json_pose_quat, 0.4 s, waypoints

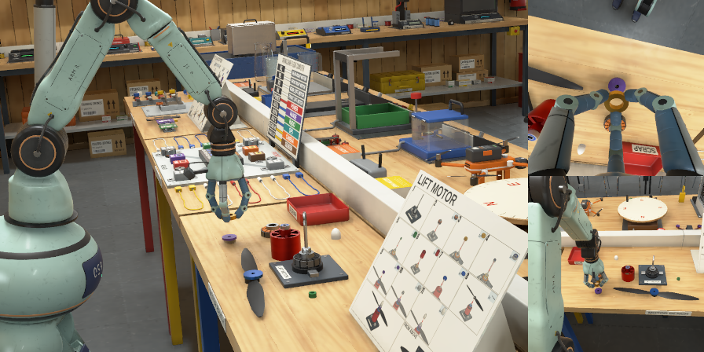R 389 77 74, -1 -1 -100, 6 100 -1, 28, tips 0 -20 146, 18 12 146, -21 12 147. Base. Camera 602 -1868 662, -6 97 -25, 100 5 -6
{"arm": {"position": [0.389, 0.077, 0.074], "rotation": [0.003, -0.030, -1.000, 0.005], "gripper": 0.028, "thumb": [0.000, -0.020, 0.146], "index": [0.018, 0.012, 0.146], "middle": [-0.021, 0.012, 0.147]}, "base": [0.000, 0.000, 0.000]}

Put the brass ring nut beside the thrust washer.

{"arm": {"position": [0.387, 0.077, 0.030], "rotation": [0.002, -0.030, -1.000, 0.002], "gripper": 0.013, "thumb": [0.000, -0.009, 0.141], "index": [0.002, 0.004, 0.138], "middle": [-0.003, 0.002, 0.138]}}
